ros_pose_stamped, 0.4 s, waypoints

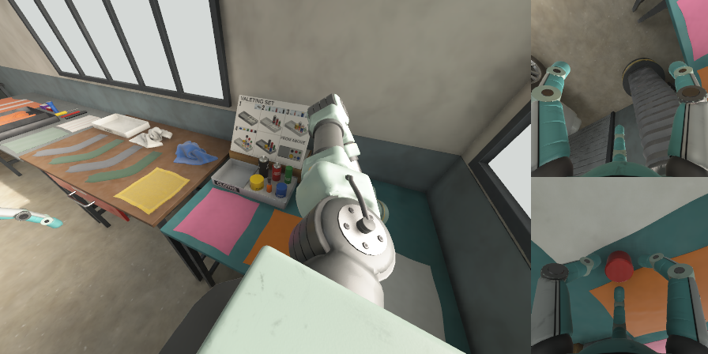R -27 -465 40, 0 0 -100, 80 60 0, 62, tips 0 -39 146, 33 19 147, -34 19 146. L 550 46 347, 0 0 -100, 0 -100 0, 142, tips 0 82 147, 71 -41 147, -71 -41 147. Base. Head -60 42. Camera 67 -75 665, 37 -64 -67, -87 -50 0
right_pose: {position: {x: -0.0267, y: -0.4648, z: 0.0401}, orientation: {x: -0.449, y: -0.893, z: 0.000, w: 0.002}}
right_gripper: {position: 0.0618}
right_thumb: {thumb_x: 0.0000, thumb_y: -0.0389, thumb_z: 0.1464}
right_index: {index_x: 0.0334, index_y: 0.0192, index_z: 0.1467}
right_middle: {middle_x: -0.0341, middle_y: 0.0193, middle_z: 0.1463}
left_pose: {position: {x: 0.5499, y: 0.0457, z: 0.3475}, orientation: {x: -1.000, y: -0.002, z: 0.000, w: 0.000}}
left_gripper: {position: 0.1421}
left_thumb: {thumb_x: 0.0000, thumb_y: 0.0820, thumb_z: 0.1466}
left_index: {index_x: 0.0711, index_y: -0.0410, index_z: 0.1465}
left_middle: {middle_x: -0.0711, middle_y: -0.0410, middle_z: 0.1465}
base: {forward: 0.0000, left: 0.0000, turn_left: 0.000}
head: {pan: -1.047, tilt: 0.732}

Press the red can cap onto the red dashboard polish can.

right_pose: {position: {x: -0.0260, y: -0.4662, z: 0.0244}, orientation: {x: -0.450, y: -0.893, z: 0.000, w: 0.002}}
right_gripper: {position: 0.0619}
right_thumb: {thumb_x: 0.0000, thumb_y: -0.0390, thumb_z: 0.1464}
right_index: {index_x: 0.0335, index_y: 0.0194, index_z: 0.1467}
right_middle: {middle_x: -0.0343, middle_y: 0.0193, middle_z: 0.1462}
left_pose: {position: {x: 0.5498, y: 0.0457, z: 0.3474}, orientation: {x: -1.000, y: -0.001, z: 0.000, w: 0.000}}
base: {forward: 0.0000, left: 0.0001, turn_left: 0.000}
